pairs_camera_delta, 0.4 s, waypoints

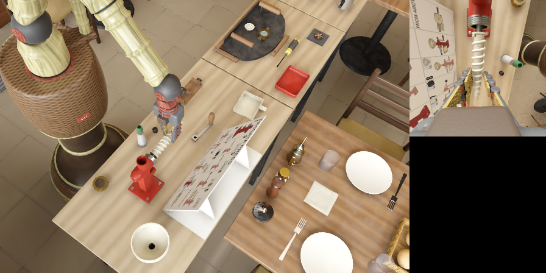R -124 -11 1315, -5 48 87, -87 -45 20, 28. Base. Camera 1328, 5 -49 -87

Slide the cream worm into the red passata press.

position x=-5 y=+7 z=-6 rotation rx=-0.1 ry=+0.0 rz=+0.0 grip=-14 | base forward=+0 left=+0 turn_left=+0.0
